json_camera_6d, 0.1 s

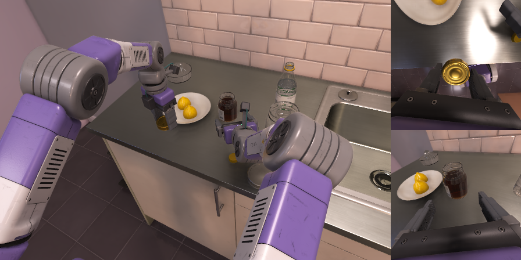R 126 -30 902, -8 -36 93, 98 -18 1, 94. L -93 -30 834, 13 70 70, 71 43 -56, 58. Camera 1594, -12 -71 -69
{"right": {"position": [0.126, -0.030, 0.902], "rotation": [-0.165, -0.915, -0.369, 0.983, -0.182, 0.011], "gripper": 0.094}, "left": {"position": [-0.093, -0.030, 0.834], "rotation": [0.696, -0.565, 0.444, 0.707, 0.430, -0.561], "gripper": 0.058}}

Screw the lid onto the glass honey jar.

{"right": {"position": [0.126, -0.045, 0.924], "rotation": [-0.165, -0.915, -0.369, 0.984, -0.181, 0.009], "gripper": 0.094}, "left": {"position": [-0.113, -0.040, 0.831], "rotation": [0.646, -0.587, 0.488, 0.754, 0.388, -0.530], "gripper": 0.048}}
